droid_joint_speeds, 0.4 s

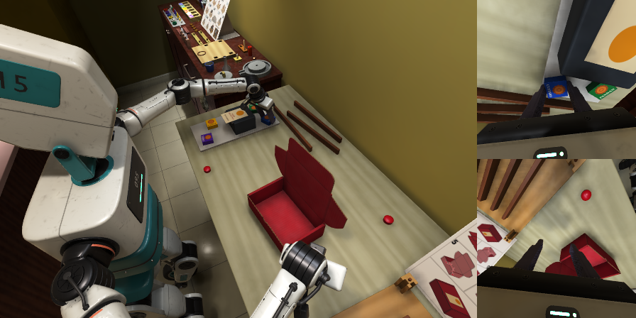R joints 92 58 -80 95 91 -78 -13, 562 -272 171, 32 23 -92, -75 66 -10, 70. L joints 83 46 -92 48 78 -66 39, 649 511 31, 29 19 -94, -56 83 0, 52. Torso joints 367. Base. Camera 382 -484 874, 6 67 -74, 97 -21 -11

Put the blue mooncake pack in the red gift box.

[0.00, 0.00, 0.00, 0.00, 0.00, 0.00, 0.00, 0.45, 0.11, 0.05, 0.03, 0.09, -0.02, -0.14, 0.01, 0.62, 0.000, 0.000, 0.000, 0.000]
